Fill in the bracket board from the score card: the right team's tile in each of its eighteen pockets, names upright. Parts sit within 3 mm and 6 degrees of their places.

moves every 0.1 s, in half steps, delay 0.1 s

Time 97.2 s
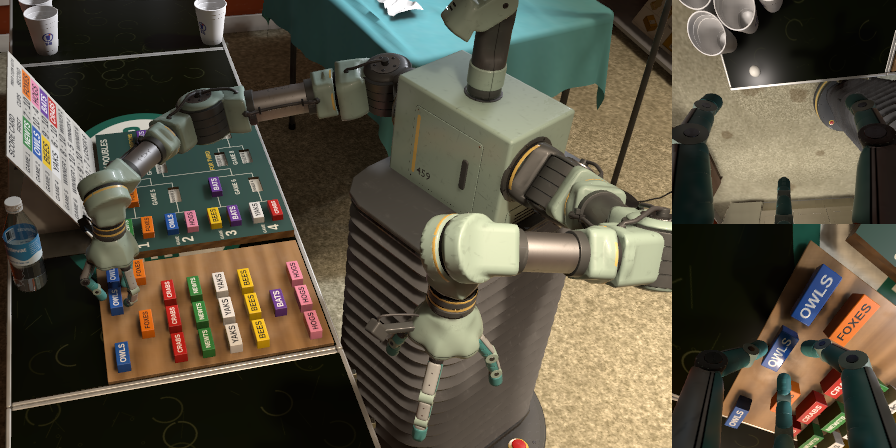C539 R407798553500600500596500528041t500472647i525515647m475514647e444733613 L543722438500600500435500576142t500582647i571459647m429459647e609677458

Rt500506500i495497500m505497500
R501502502t500502499i498498499m503498499
Rt500505497i494496497m506496496
Rt500506497i494495497m507495496
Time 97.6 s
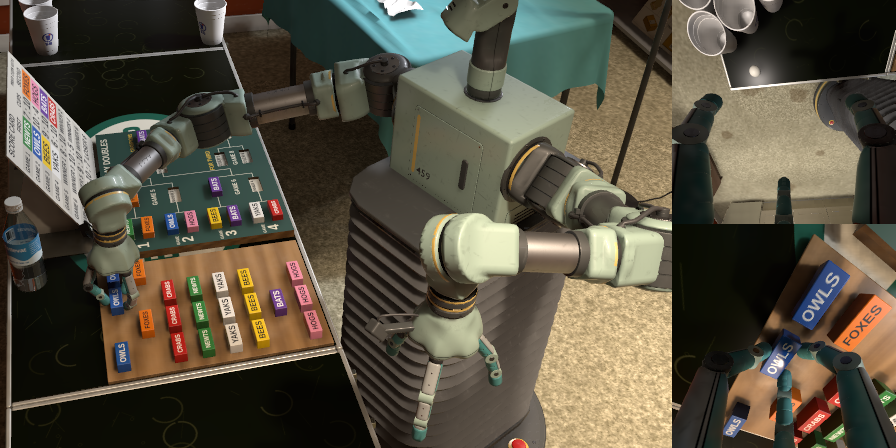C539 R407801553500600500596500528032t500475647i521513647m480512647e445735613 L543722438500600500435500576142t500582647i571459647m429459647e609677458

Rt500508497i494495497
R503494503i497496499m502495499
R503476503i499496500
R504454509t500507498i497496498m504496498
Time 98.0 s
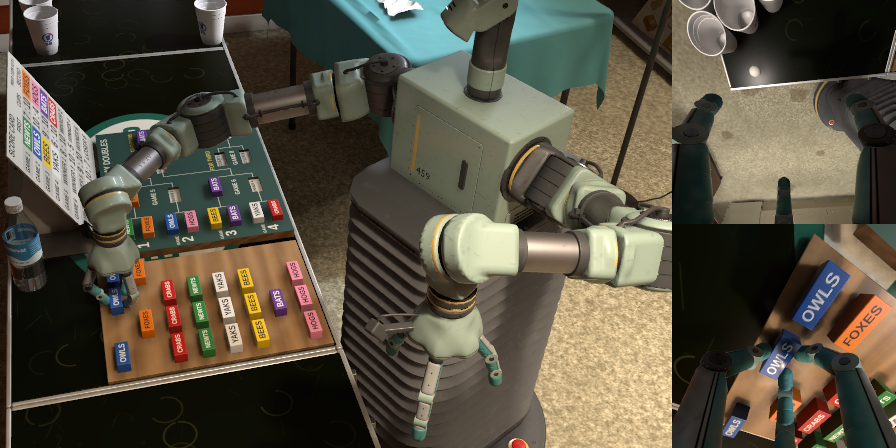C539 R408801553500600500596500528027t500476646i517512645m484511645e445735613 L542723438500600500435500576142t500582647i571459647m429459647e609677458

R507440536
R514442570499502498500
R518460602499502496500
R520480621498500494500
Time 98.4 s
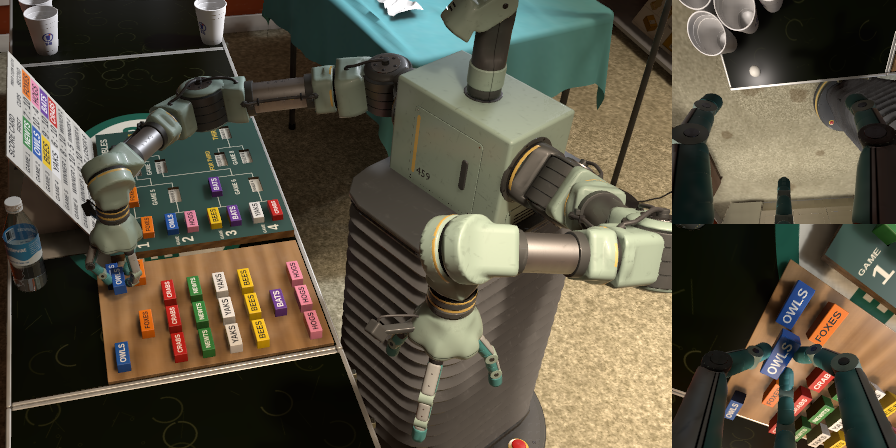C539 R409790563500600500596500527025t500476647i515511644m486512644e443729626 L543723438500600500435500576142t500582647i571459647m429459647e609677458

R521494629498500494500m501495499
R524498630500500494500
R523498628500500494500
R523498628500500494500i500496500
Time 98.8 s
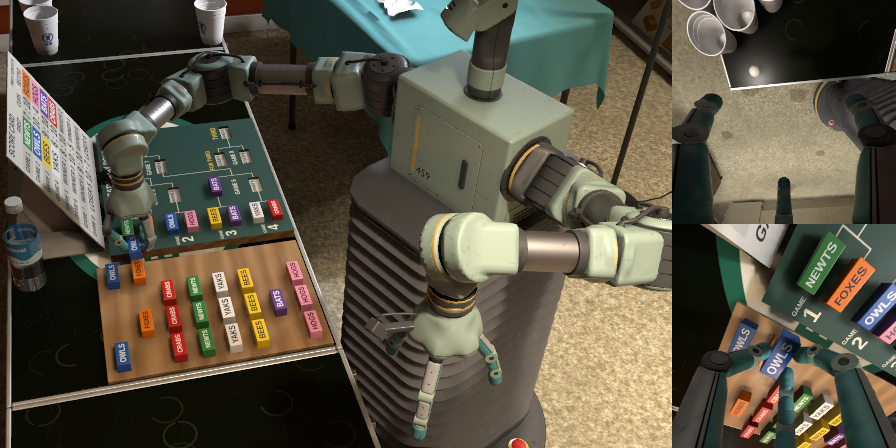C539 R413790584503600499596497527025t500475647i515511644m486511645e446729643 L542722438500600500435500576142t500582647i571459647m429459647e609677458

R523498628498500494500
R524498630498500494500
R524498630498500494500m500494499
R523498628500500494500
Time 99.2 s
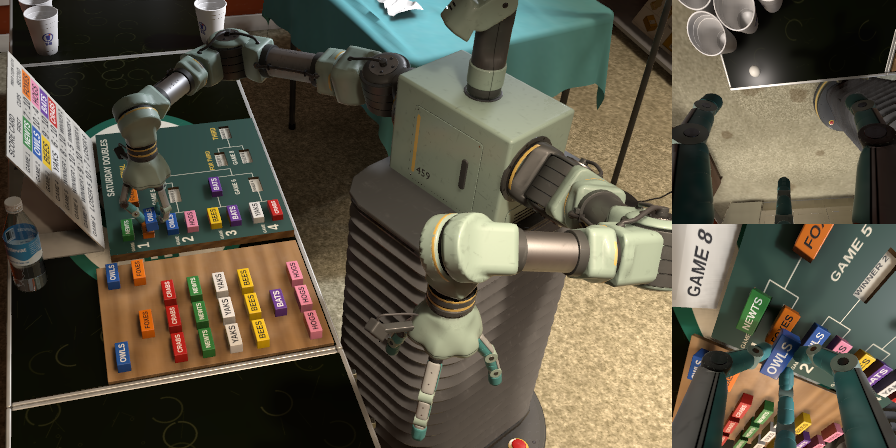C539 R417790607506600497596495528025t500475647i515511645m486511645e453726664 L542722438500600500435500576142t500582647i571459647m429459647e609677458

R523498628500500494500
R524498624500500494500
R521506610i498497499m502496499
R517516590499500496500
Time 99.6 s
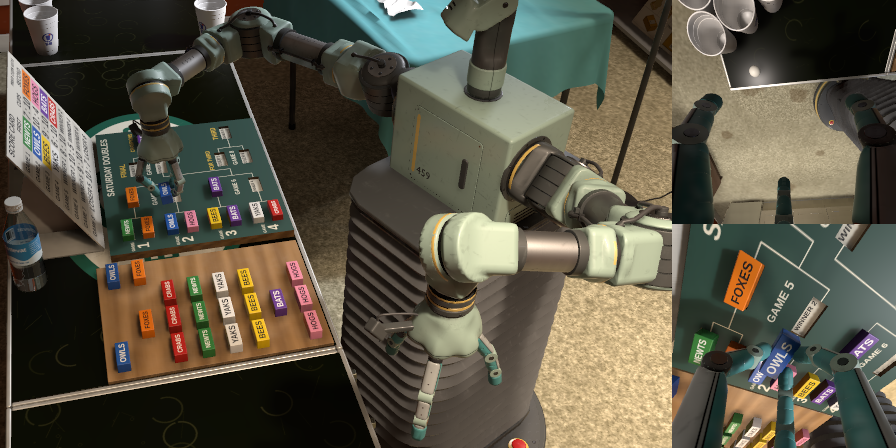C539 R420790630510599497596491527025t500475647i515511645m485511645e463721680 L542722438500600500435500576142t500582647i571459647m429459647e609677458

R511526558499500496500
R507530529500500496500
R504520509
R503508501
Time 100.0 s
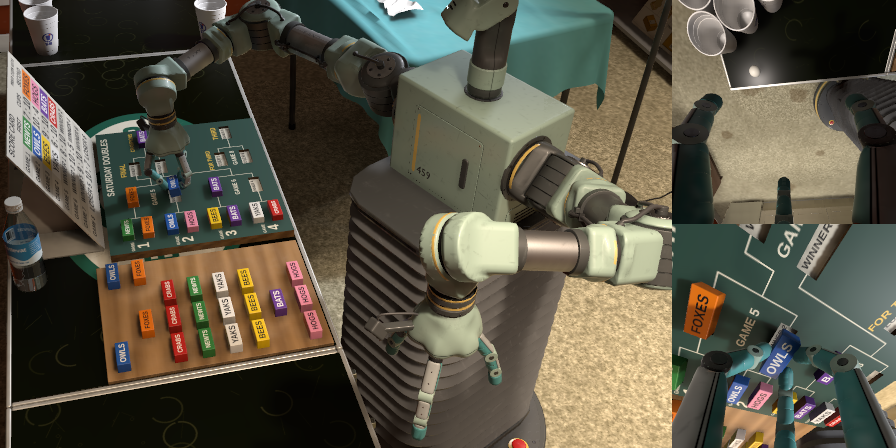C539 R422796640513599497595489528025t500475647i515511645m485511645e468719685 L542722438500600500435500576142t500582647i571459647m429459647e609677458

hold
hold
R504500499498500505500
R504504499
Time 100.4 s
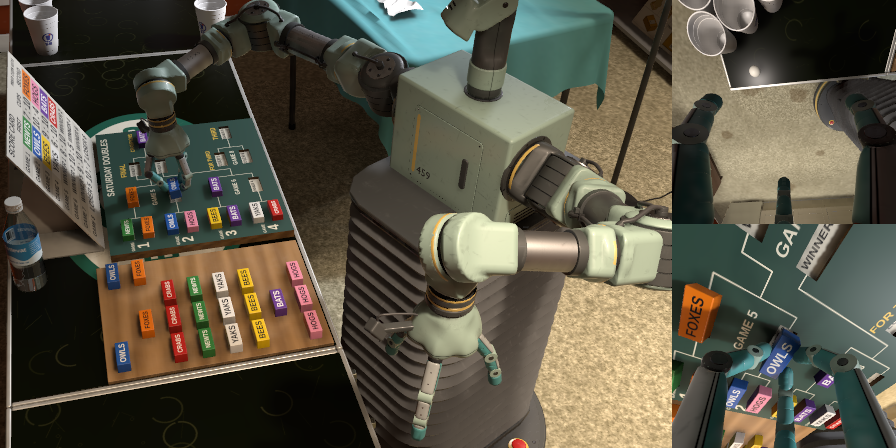C539 R422796640512599496596489528025t500475647i515511645m485511645e468719686 L542722438500600500435500576142t500582647i571459647m429459647e609677458

R504506499498502505500
R502504499
R499502503
R498500505501500502500
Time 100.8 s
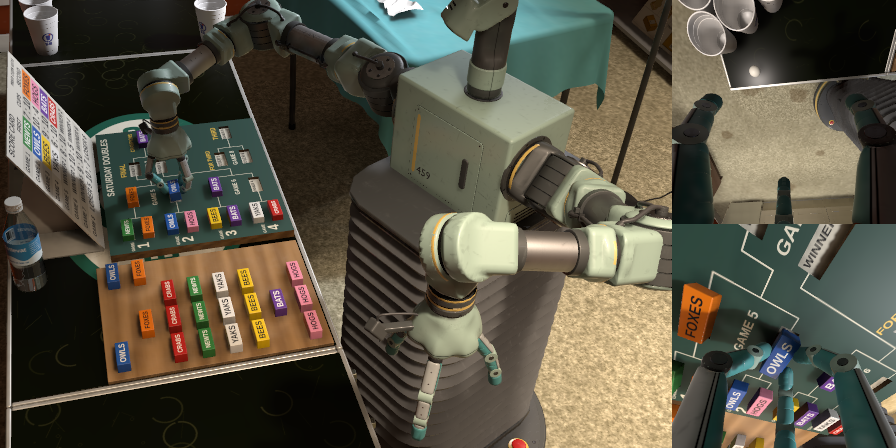C539 R422797640510599495596492527025t500475647i515511645m485511645e469719686 L542722438500600500435500576142t500582647i571459647m429459647e609677458

R500502504503500507500
R505506502503500514500t500506498i500497499m502497499
R509508501503500520500t500502500i500499500m501499500
R510510498504500522500t500499500i501500500m499500500
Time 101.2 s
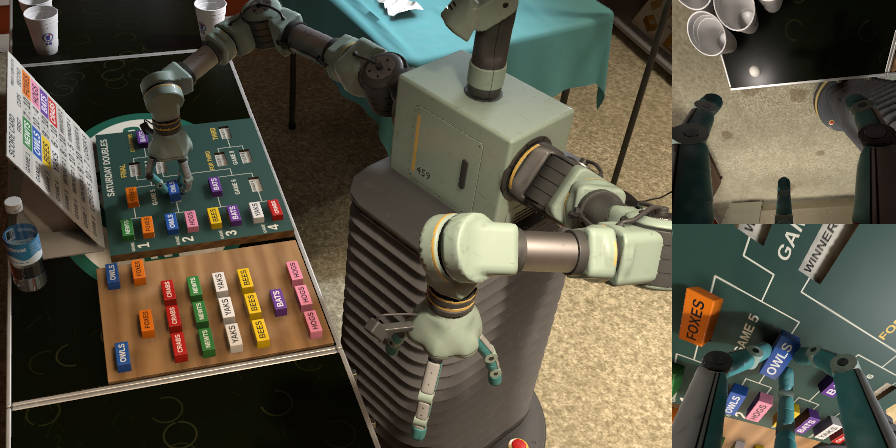C539 R422799640505600497596496527025t500475647i515511645m486512645e469718687 L542722438500600500435500576142t500582647i571459647m429459647e609677458

R508504499503500518500t500498500i502501500m498501500
R506500498t500497499i504502500m496501500
Rt500496499i505502500m496502500
R502498499t500495500i508503501m492503501
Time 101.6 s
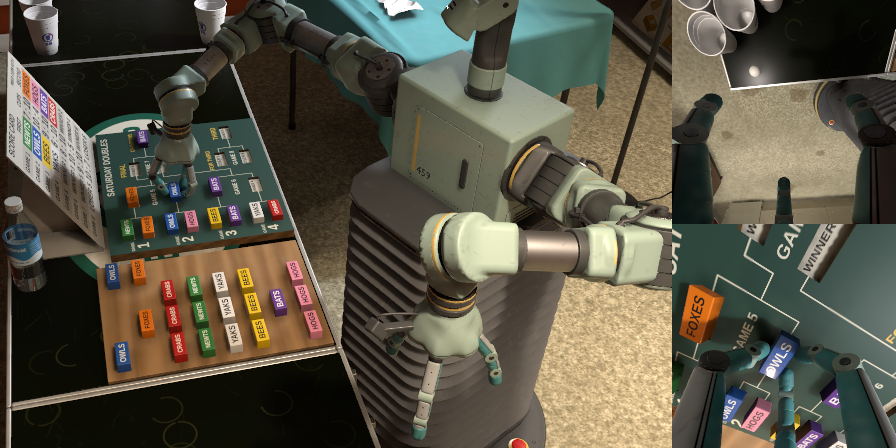C539 R423800640495600498596505527031t500472647i517513645m483513645e472717689 L542722438500600500435500576142t500582647i571459647m429459647e609677458

Rt500498500i507502501m492502501
Ri506501501
Rm496501501
R502486499i502500501m496501501
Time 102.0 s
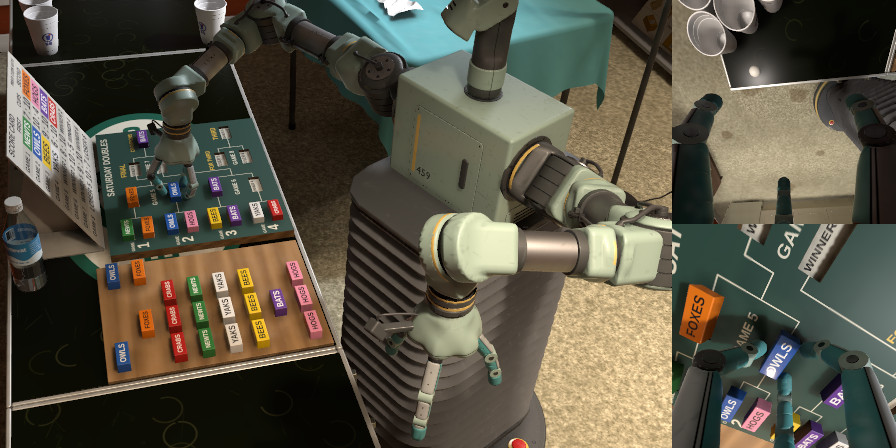C539 R423800640495600498596505527042t500469647i525515646m476514646e472717689 L542722438500600500435500576142t500582647i571459647m429459647e609677458

R502466499
R505454479
R510456443m500501500
R516470406m501500500
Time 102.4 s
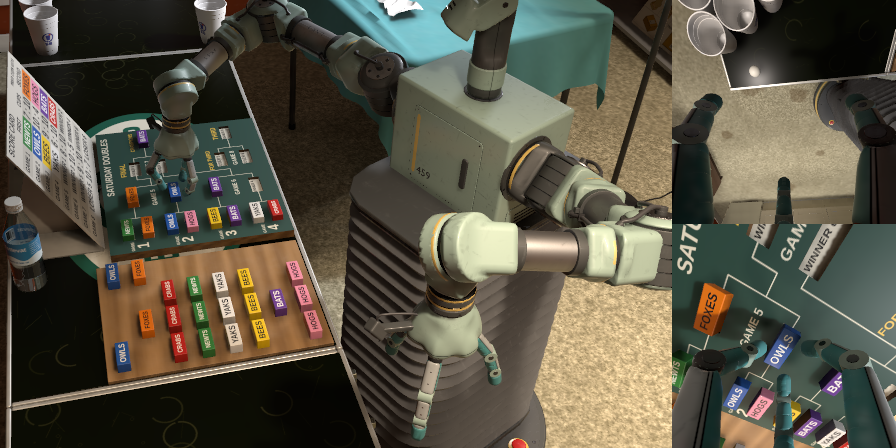C539 R423795638495600498596505527045t500469647i526515646m473515647e472716690 L542722438500600500435500576142t500582647i571459647m429459647e609677458

R518484386501500497500
R519492377
R519496375
R519496377e442534415
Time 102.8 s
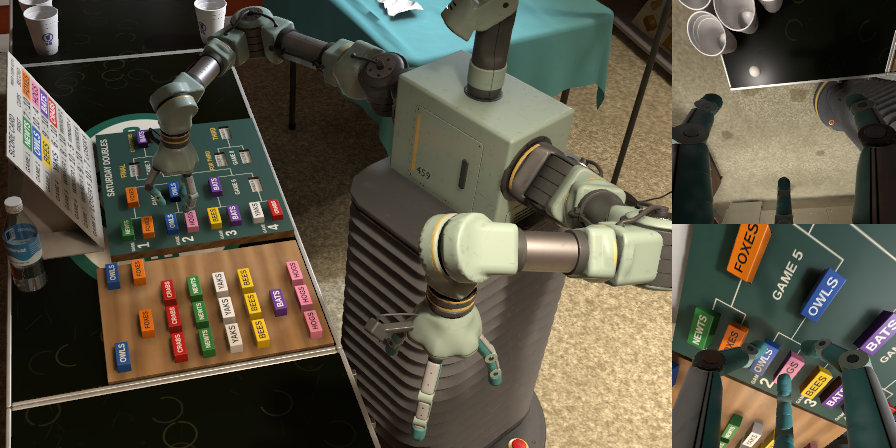C539 R426792618496600499596504527045t500469647i526515646m474515647e464721681 L542722438500600500435500576142t500582647i571459647m429459647e609677458

R521498376e443528406
R521496376501498497500
R519496377
R519496377
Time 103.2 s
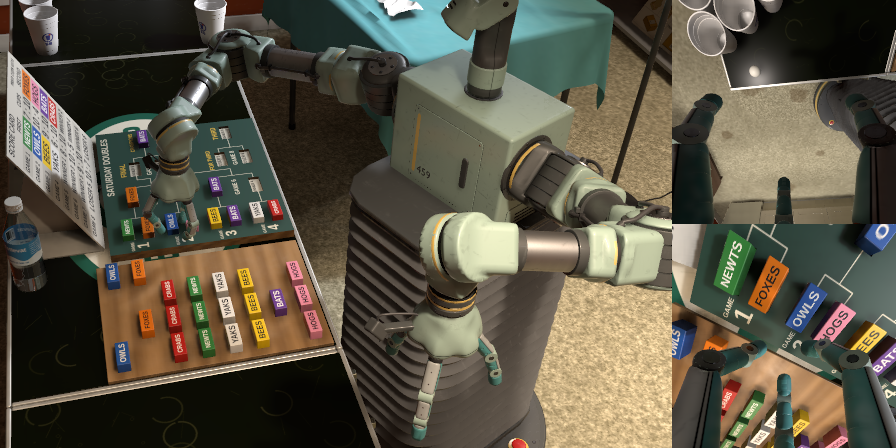C539 R429792595497600499596503527045t500469647i526515646m474515647e454727665 L542722438500600500435500576142t500582647i571459647m429459647e609677458

R519498377
R519498377499500498500
R519496377
R517496378
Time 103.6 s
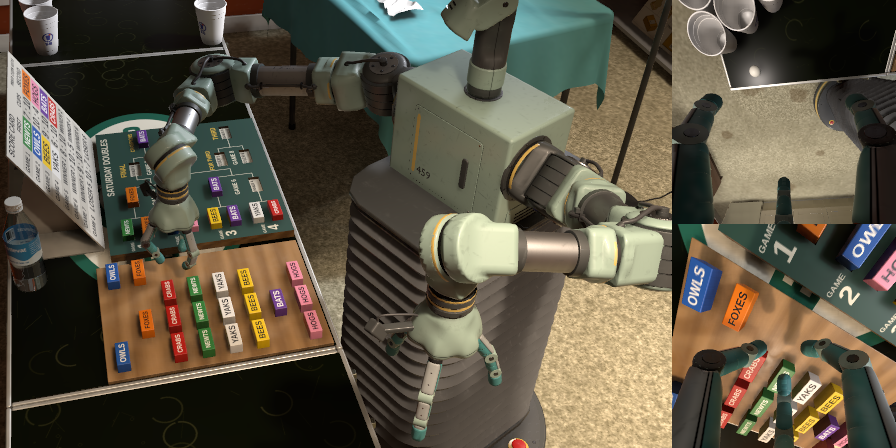C539 R433792572499600500596502528045t500469647i526515646m474515647e447731645 L542722438500600500435500576142t500582647i571459647m429459647e609677458

R518496380
R517498388500500500500
R517500404
R513506427
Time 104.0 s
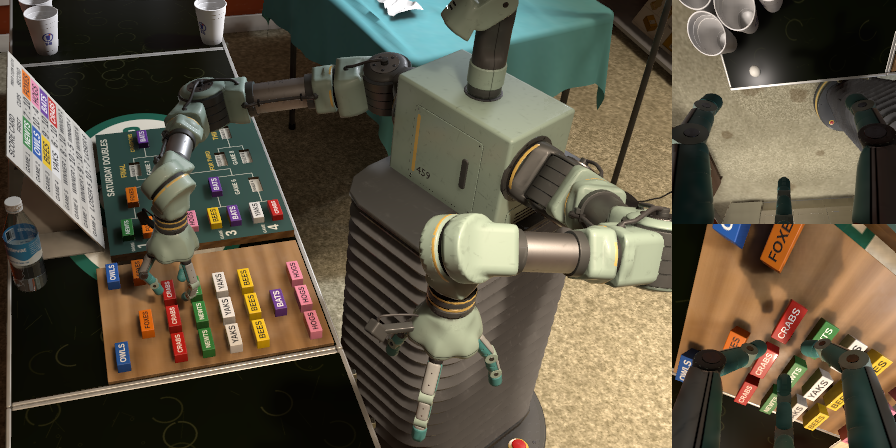C539 R436792551499600500596501528045t500469647i526515646m474515647e444733623 L542723438500600500435500576142t500582647i571459647m429459647e609677458

R508514454499500498500
R505516479
hold
hold
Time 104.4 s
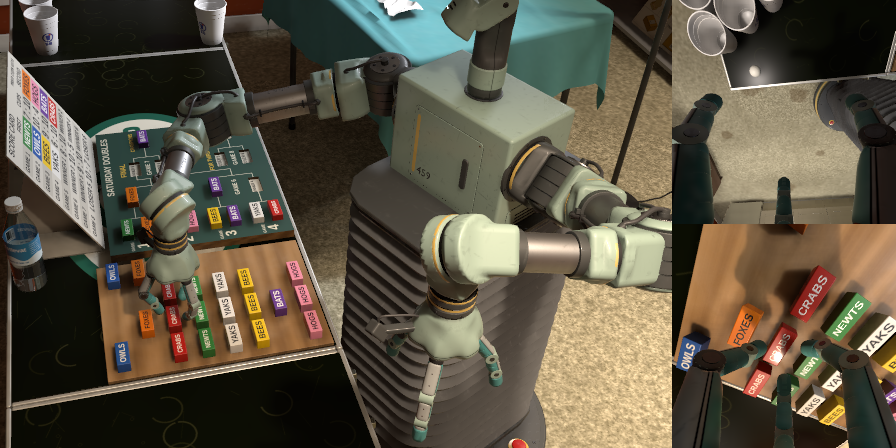C539 R437795542500600500596500528045t500469647i526515646m474515647e445735613 L543723438500600500435500576142t500582647i571459647m429459647e609677458

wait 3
R501498502
R499498503
hold
hold
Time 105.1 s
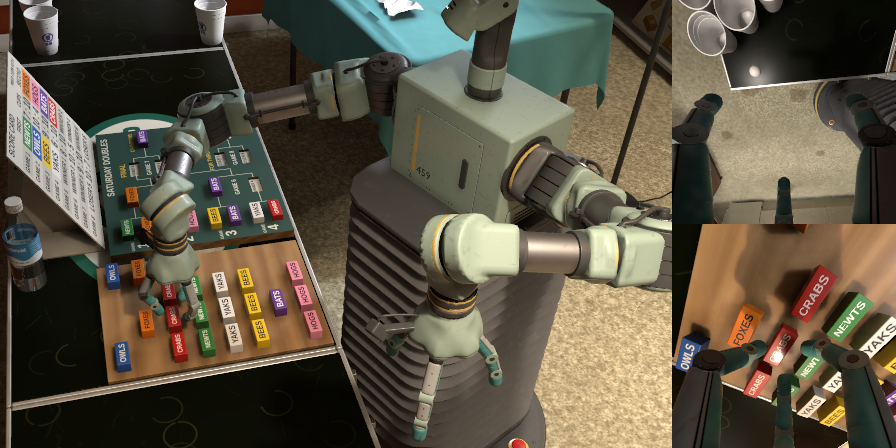C539 R437795542500600500596500528045t500469647i526515646m474515647e445735613 L543723438500600500435500576142t500582647i571459647m429459647e609677458

R501498502
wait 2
R501514502
R501528504t500504500i497498500m503498500
R501534504t500505500i496498500m504497500
R501524502t500505500i496498500m504497500
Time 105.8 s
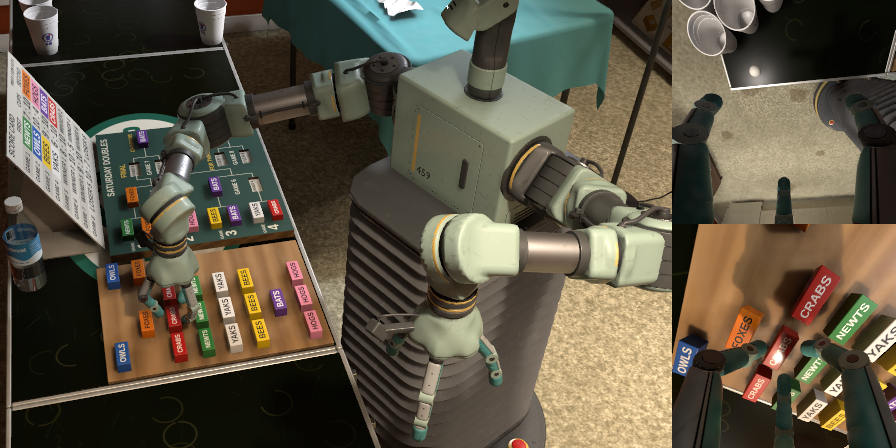C539 R437797542500600500596500528043t500470647i526515646m475515647e445736613 L543722438500600500435500576142t500582647i571459647m429459647e609677458

R503512501t500505500i496498500m504497500
Rt500505500i496498500m504498500
Rt500502499i497498499m503498499
R501498502t500505497i494496497m506496497
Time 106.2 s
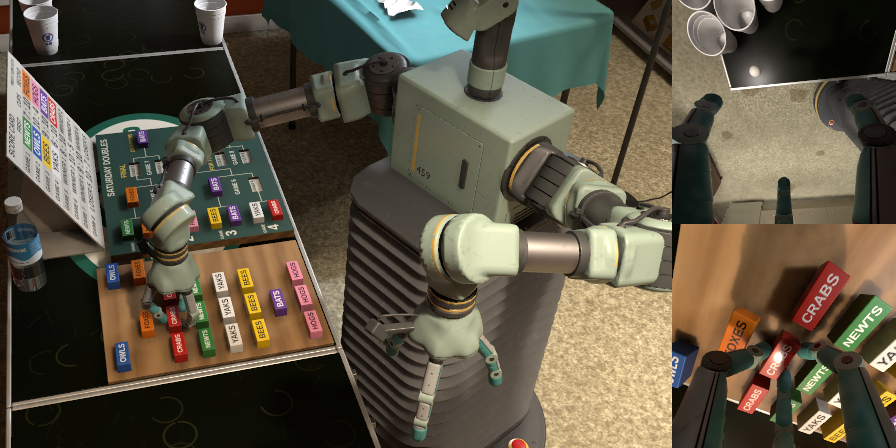C539 R437801543500600500596500528033t500475647i521513647m479512647e446738613 L543723438500600500435500576142t500582647i571459647m429459647e609677458

Rt500506497
R501494502t500508498i495495498m505495498
R501474502t500508498i498495499m502495499
R503452507t500507498i499495499
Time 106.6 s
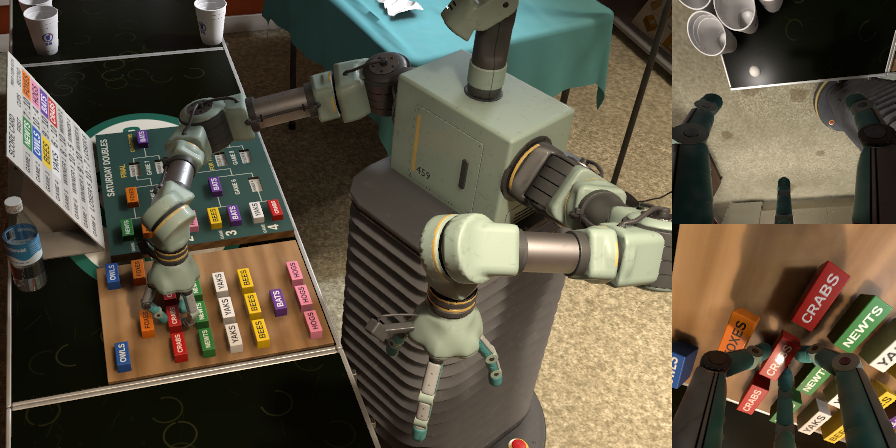C539 R437801543500600500596500528027t500476646i517512645m483511645e446738613 L543723438500600500435500576142t500582647i571459647m429459647e609677458

R510440537i500495499
R517442573499500498500
R524462607
R526480623499500496500i497497498m503496498
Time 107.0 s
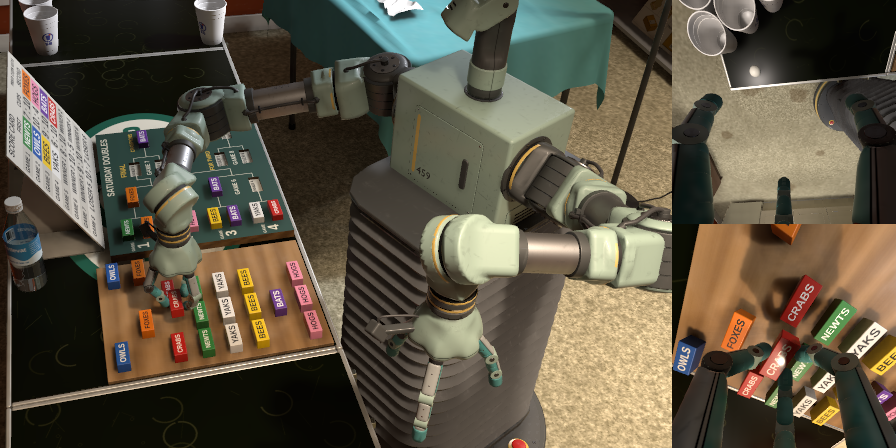C539 R438792548500600500596500528027t500475647i517511645m484511645e444733619 L543723438500600500435500576142t500582647i571459647m429459647e609677458

R528494630
R528498630500500496500
R528498630500500494500
R530498630
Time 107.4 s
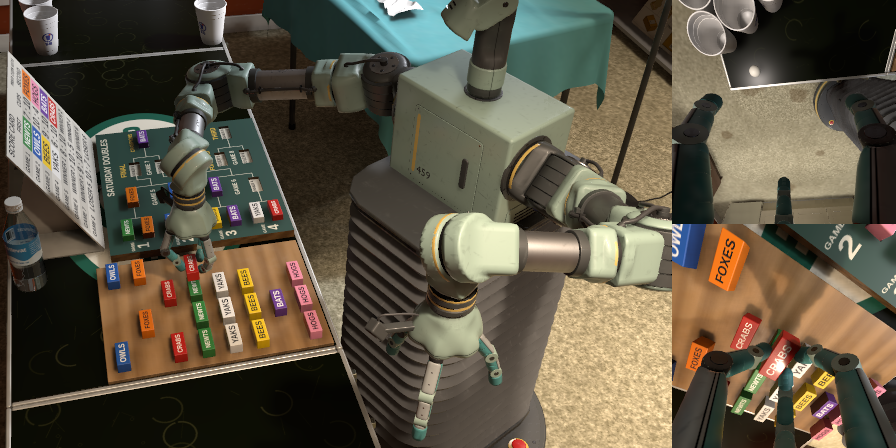C539 R443790571502600499596499528026t500476647i515512644m485511645e446731642 L543722438500600500435500576142t500582647i571459647m429459647e609677458

R532498629500500494500i499495499
R534498628
R534498628500500496500
R536498628499500496500
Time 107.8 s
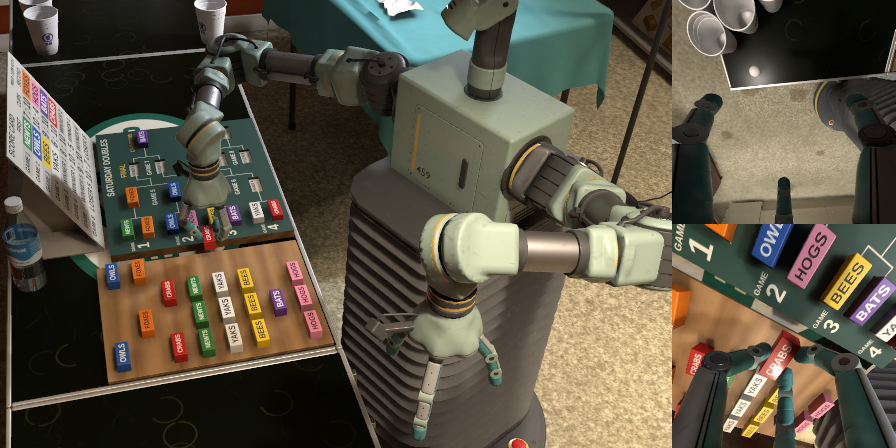C539 R449790597505600498596496527026t500476647i516511645m485511645e457726671 L542722438500600500435500576142t500582647i571459647m429459647e609677458

R540498626498500494500
R542498627498500494500
R544498627500500494500
R544498627
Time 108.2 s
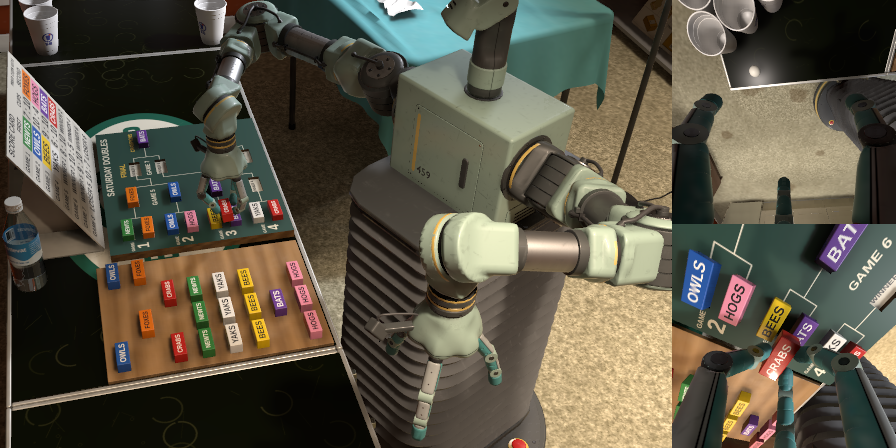C539 R455790618508600497596494528026t500476647i516511645m485511645e469718686 L542722438500600500435500576142t500582647i571459647m429459647e609677458

R543498625500500496500e600430571
R542498621499500496500e602438559
R537506608499500496500
R531516591499500496500
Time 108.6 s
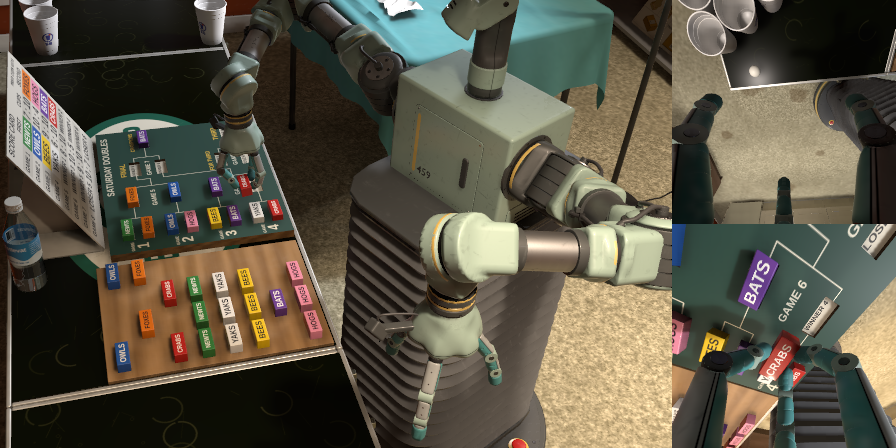C539 R463790641510599497596491528026t500476647i516511645m485511645e487705700 L542722438500600500435500576142t500582647i571459647m429459647e609677458

R520526559
R510530531501500497500i499495499m501495499
R504522509
hold
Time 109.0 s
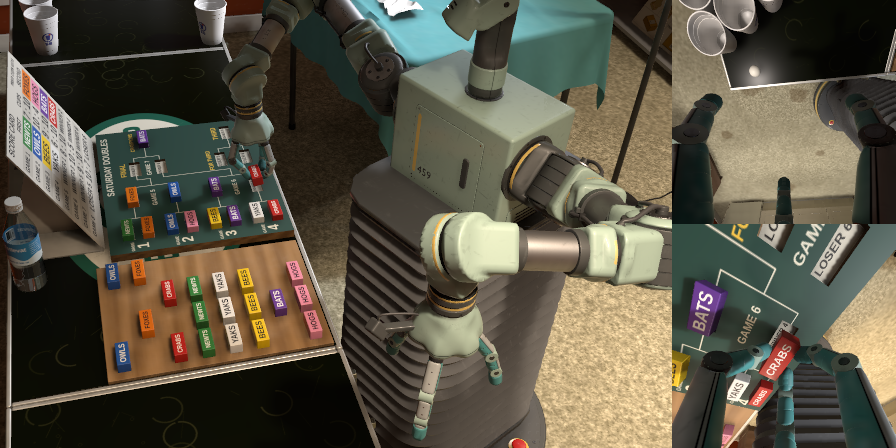C539 R467795653512599496595489528026t500476647i516511645m485511645e496700704 L543722438500600500435500576142t500582647i571459647m429459647e609677458

R502500499500500500500
hold
hold
hold
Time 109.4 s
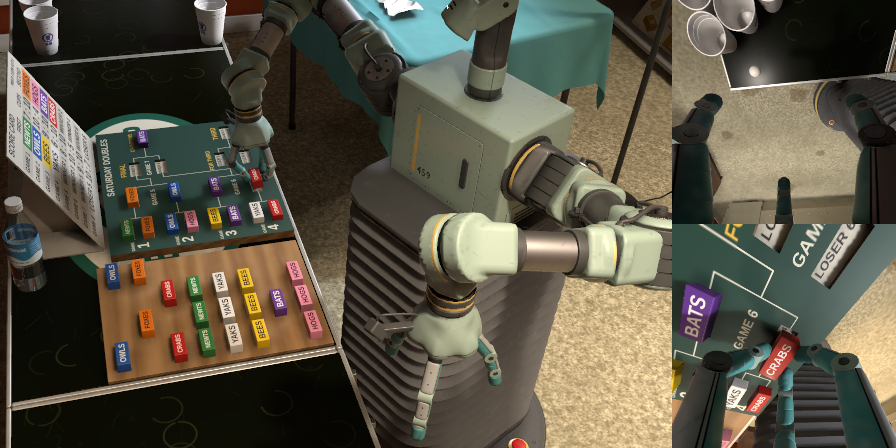C539 R467796653513599496595489528026t500475647i516511645m485511645e495701704 L542722438500600500435500576142t500582647i571459647m429459647e609677458

hold
hold
R502496499
hold
Rm500496499
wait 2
R503504501497500503500
R503508503496502506500
R503508503
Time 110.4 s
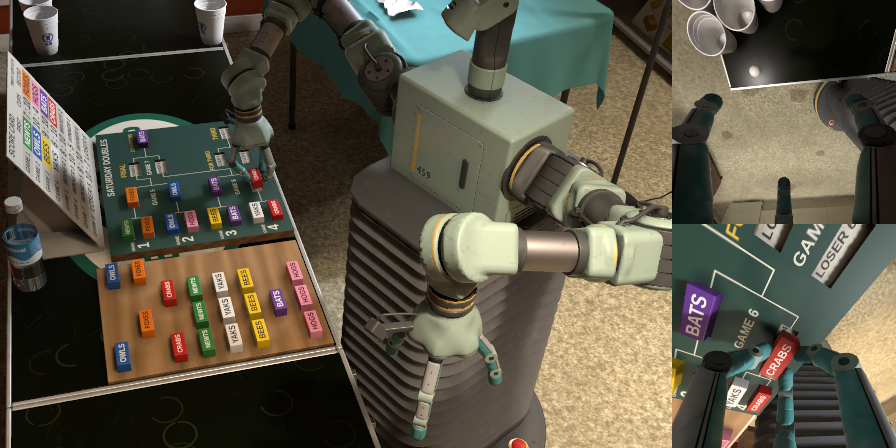C539 R467796653512599496595489528026t500475647i516511645m485511645e495701704 L542722438500600500435500576142t500582647i571459647m429459647e609677458

R501504502
R499502503
R495500504501500502500
R499502503503500507500
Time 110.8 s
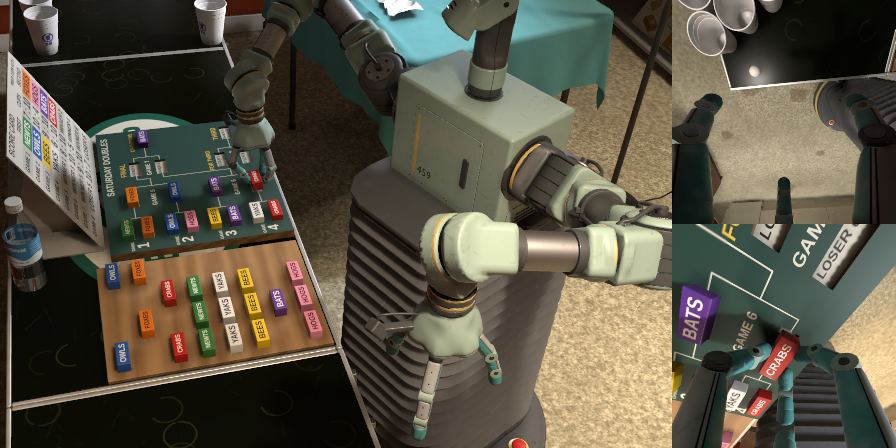C539 R467798654510599495596492527026t500475647i516511645m485511645e496701704 L542722438500600500435500576142t500582647i571459647m429459647e609677458

R503506501503500514500t500506498i499496499m500497500
R508510499503500520500t500502499i500499500m500499500
R510510498505500524500t500499500i501500500m499500500
R507506497t500498500i502501500m498501500
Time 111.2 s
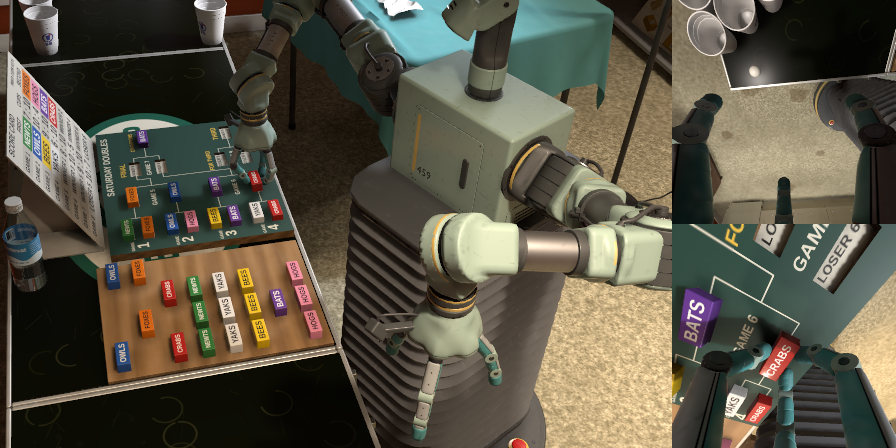C539 R466799654503600496596498527027t500475647i516511645m484512645e497700705 L542722438500600500435500576142t500582647i571459647m429459647e609677458

Rt500497500i503501500m497501500
R502498499501500502500t500496500i504502500m496502500
Rt500495500i507503501m493502501
Rt500498500i507502502m493502502
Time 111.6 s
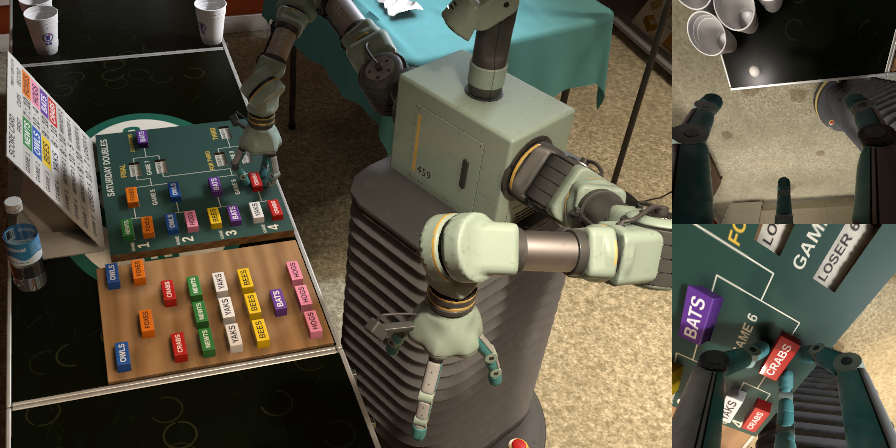C539 R467800654496600498596505527033t500471647i518513645m482513645e497700705 L542722438500600500435500576142t500582647i571459647m429459647e609677458

R503494501i506502502m494502502
R503476501i506501502m494502502
R498458494i505501501
R475452467i502500500m498500500
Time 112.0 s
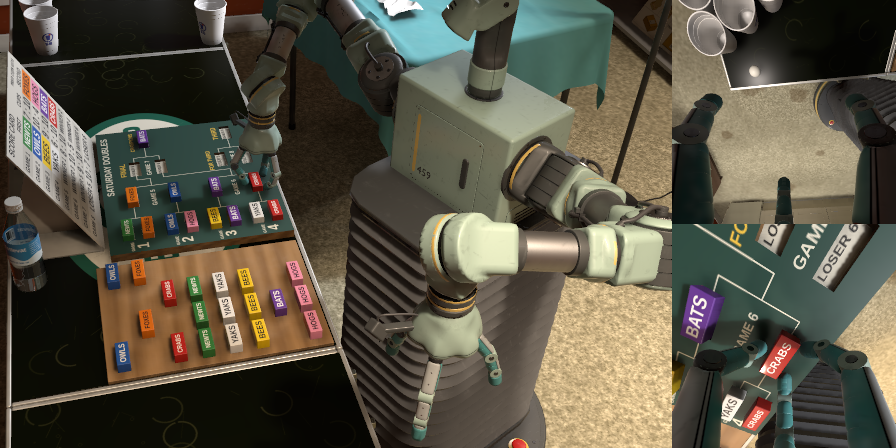C539 R467798653495600498596505527045t500469647i526515647m474516647e499699705 L542722438500600500435500576142t500582647i571459647m429459647e609677458

R449462434i499500500m500500499
R429478409
R421490400i499500500
R420496398
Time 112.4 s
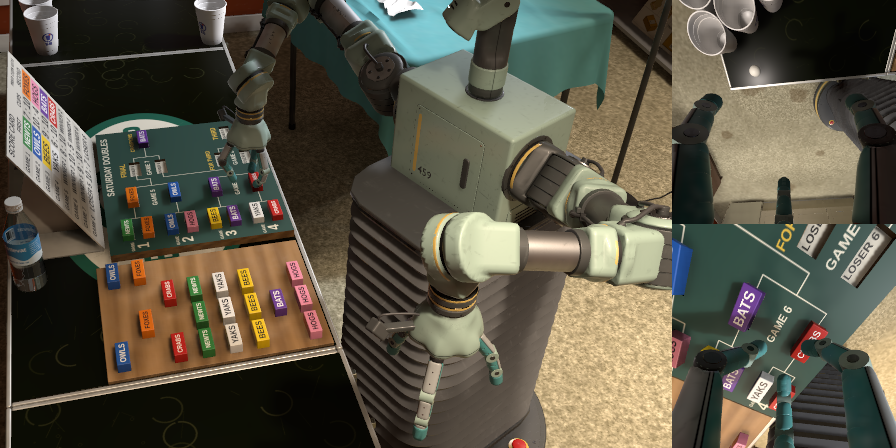C539 R459792644496600498596505527045t500469647i527515647m473515646e490703702 L543722438500600500435500576142t500582647i571459647m429459647e609677458

R420498398499500498500
R423498399
R420496398502500499500
R420496398e414560404
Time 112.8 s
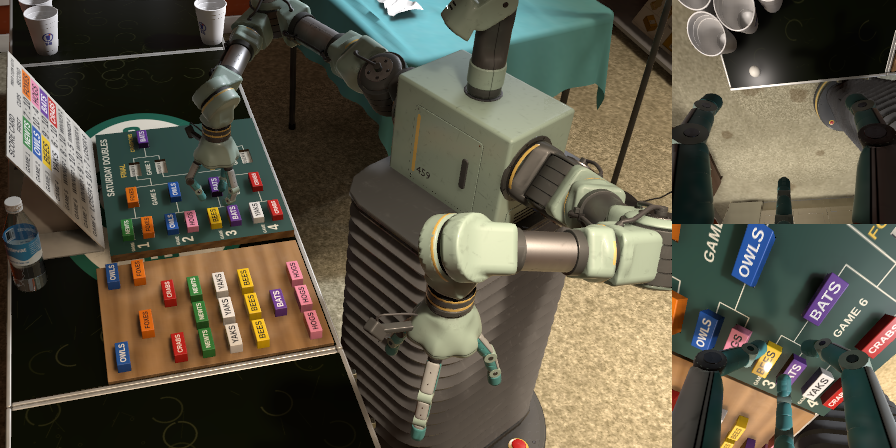C539 R444792625497600498596503527045t500469647i526515647m473516646e472716690 L542722438500600500435500576142t500582647i571459647m429459647e609677458

R419496396502500499500e423554399
R420496398e429542392
R422498397e436536388
R420498398
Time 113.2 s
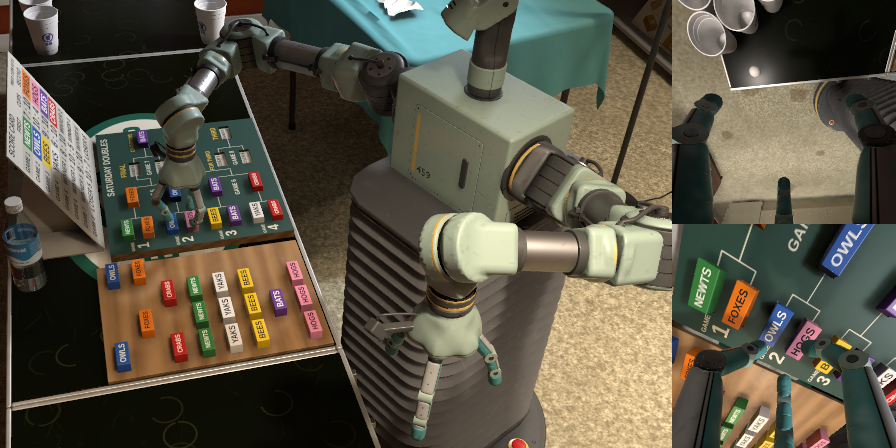C539 R430792606499600499596502527045t500469647i526515647m473516646e457726672 L542722438500600500435500576142t500582647i571459647m429459647e609677458

R420496398500500500500
R421496400
R424496401
R432498411500498500500
